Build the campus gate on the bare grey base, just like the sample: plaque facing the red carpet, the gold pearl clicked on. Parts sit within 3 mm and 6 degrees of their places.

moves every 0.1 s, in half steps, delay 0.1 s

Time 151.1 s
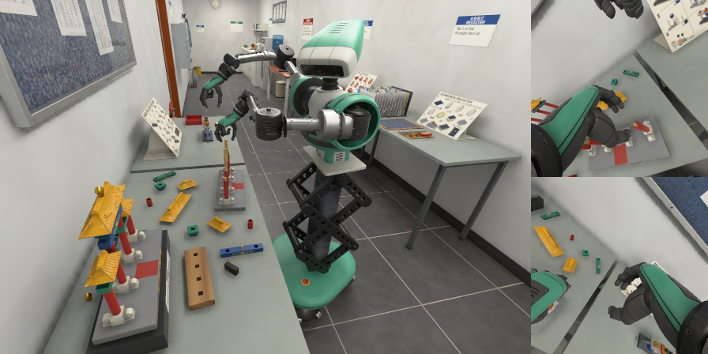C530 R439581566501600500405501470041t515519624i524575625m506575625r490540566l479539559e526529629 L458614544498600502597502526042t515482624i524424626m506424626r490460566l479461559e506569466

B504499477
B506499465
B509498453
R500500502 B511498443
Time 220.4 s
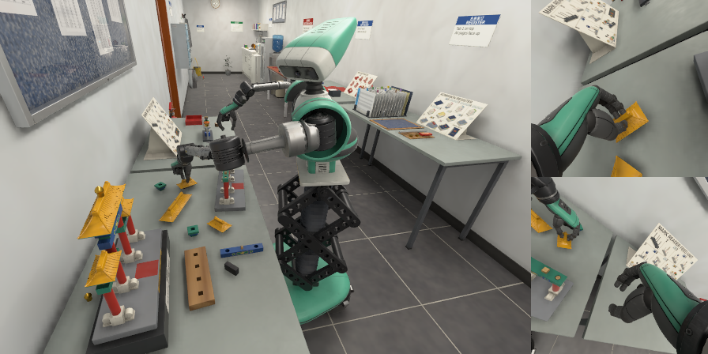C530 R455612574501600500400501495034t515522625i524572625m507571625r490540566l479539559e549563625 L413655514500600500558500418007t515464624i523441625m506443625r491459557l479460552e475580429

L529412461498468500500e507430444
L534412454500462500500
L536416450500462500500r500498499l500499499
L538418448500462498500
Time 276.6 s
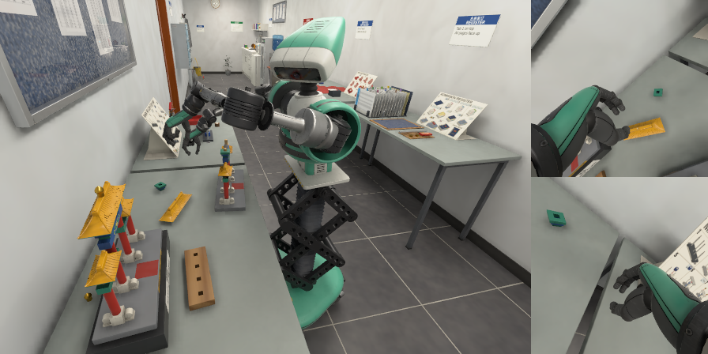C530 R407647570501600500401501487025t515527624i524567625m507566625r490540566l479539559e502575613 L420597486499600498600501509031t515476624i524430626m506431625r490459566l479461560e487543414

hold
hold
R493496475500490500500t500499500i500501500m500501500
R480494445500478500500t500493500i500506500m500507500
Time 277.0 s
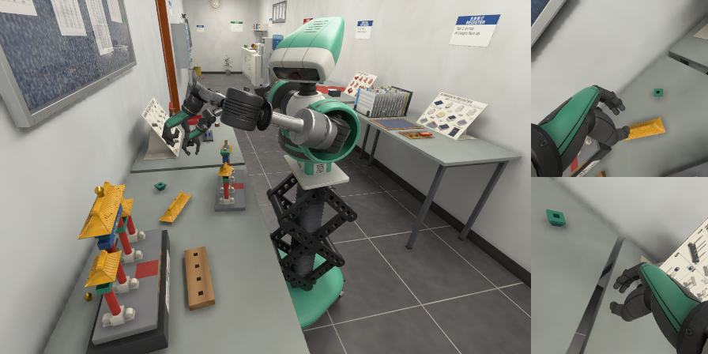C530 R406647570501600501401501487025t515527624i524567625m507566625r490540566l479539559e501575613 L419598486500600498600501509031t515476624i524430626m506431625r490459566l479461560e487543414

R469494420500468500500t500488500i500512500m500512500
R465494407500464500500t500485500i500514500m500515500
R463492401500462502500i500510500
R463492401500460502500
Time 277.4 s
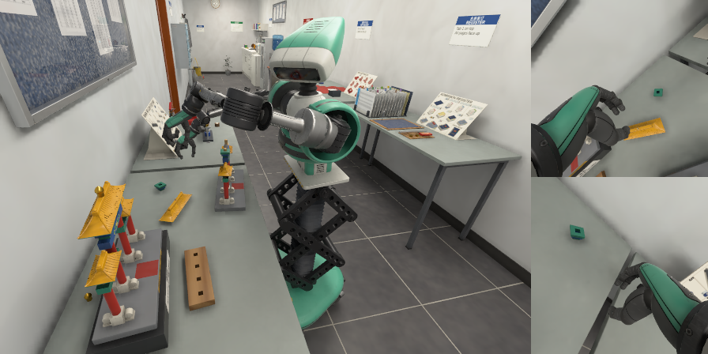C530 R401646556502600501405502468048t515516625i524578626m507578625r490540566l479539559e494582608 L419598486500600498600501509031t515476624i524430626m506431625r490459566l479461560e487543414

R465492403500460500500
R463492401500460500500
R463492401500462502500
R463492401500462502500
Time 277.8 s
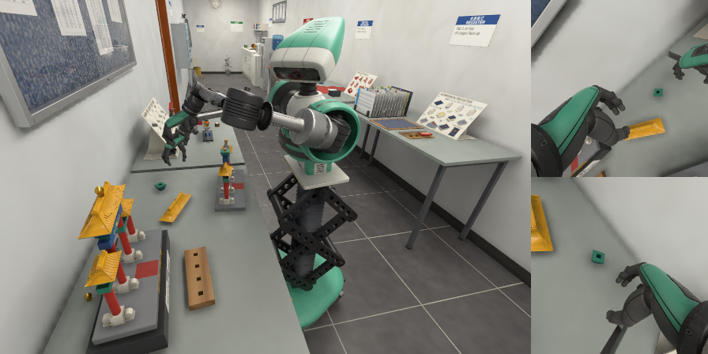C530 R394645538502600501416502445058t515510624i524583626m507584625r490540566l479539559e482591596 L419598486500600498600501509031t515476624i524430626m506431625r490459566l479461560e487543414

R465496403500462502500
R467502407498464500500
R471514422498470500500e457502422
R479526441500476502500e470502434
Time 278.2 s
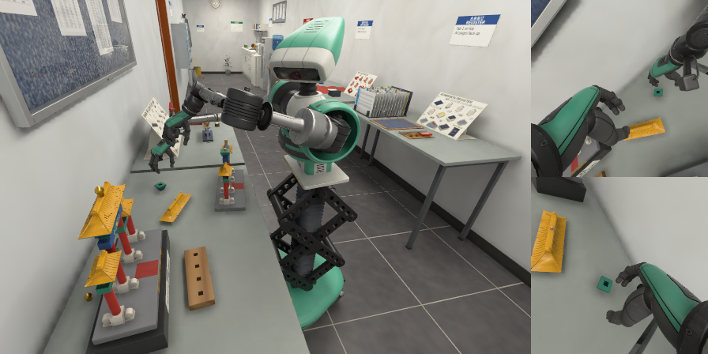C530 R386644516501600500437501423058t515510624i524583626m507584625r490540566l479539559e470595579 L419598486500600498600501509031t515476624i524430626m506431625r490459566l479461560e487543414

R486532466500486502500
R496530485
R500520498
hold
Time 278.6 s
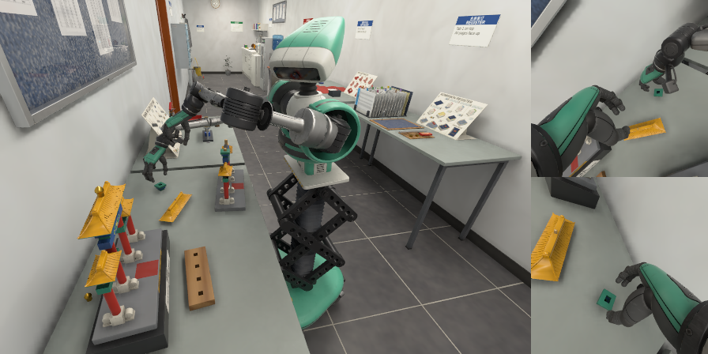C530 R382650507502600500446501416058t515510624i524583626m507584625r490540566l479539559e466596568 L419598486500600498600501509031t515476624i524430626m506431625r490459566l479461560e487543414

hold
hold
hold
R498516500
R498532500502500502500
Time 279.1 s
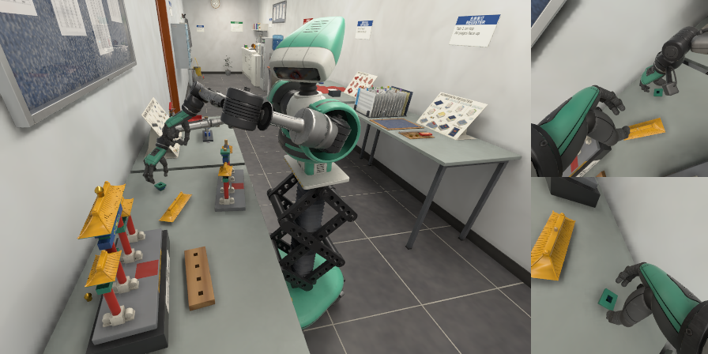C530 R382651507501600500446501416058t515510624i524583626m507584625r490540566l479539559e466596568 L419598486500600498600501509031t515476624i524430626m506431625r490459566l479461560e488543414

R500540500
R500536500t500504500i500497500m500497500
R500528500t501505500i500499500m500499500
R500518500t501510500i500496500m500496500r500500498l500500499
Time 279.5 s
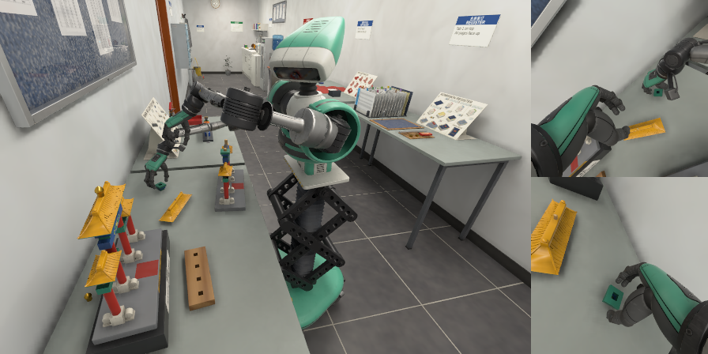C530 R382659507500600501446501416055t515512624i524582626m507582625r490540566l479539559e466598566 L419598486500600498600501509031t515476624i524430626m506431625r490459566l479461560e487543414

Rt500501500i500499500m500499500r499500500l500500501
Rt500506499i500496499m500496499r500500499l500500499
Rt500496500i500500499m500499500r500500501l500500501
Rt500504500i500495500m500495500
Rt500509501i500490501m500491501
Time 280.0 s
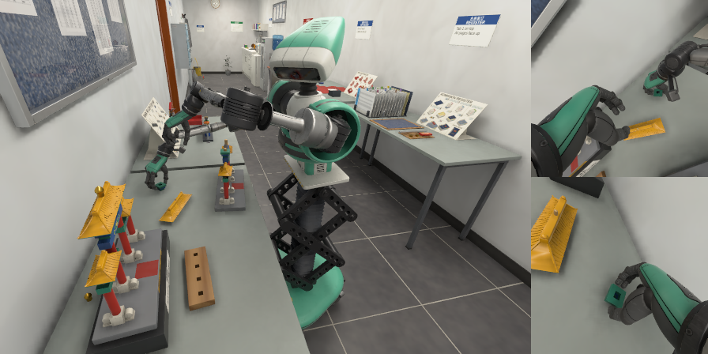C530 R382661507500600501446501416045t515518624i524578625m507579625r490540565l479540559e467599565 L419598486500600498600501509031t515476624i524430626m506431625r490459566l479461560e487543414

Rt500511500i500489500m500489500
Rt500502500i500499500m500499500
R502500500t501507498i499499499m500499499r500500498l500500499
Rt501514496i499496499m499496498r500500497l501500497
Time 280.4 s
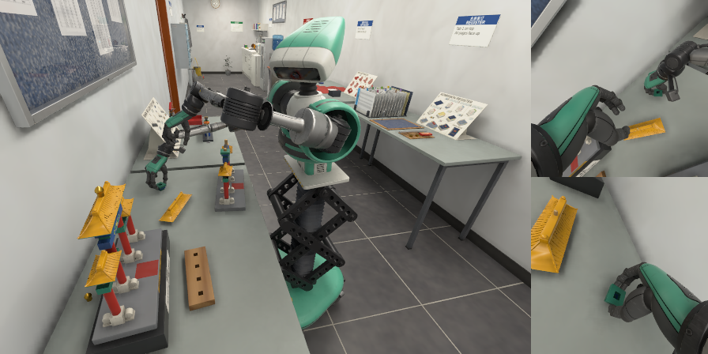C530 R382661507500600501446501416036t515521625i524572626m507572626r490540566l479539560e467599566 L419598486500600498600501509031t515476624i524430626m506431625r490459566l479461560e487543414

Rt501515496i499494499m499494498r500500497
Rt501515496i499491498m500491497r500500497l501500497
Rt501514497i499490498r500500497
Rr500500497l500500498
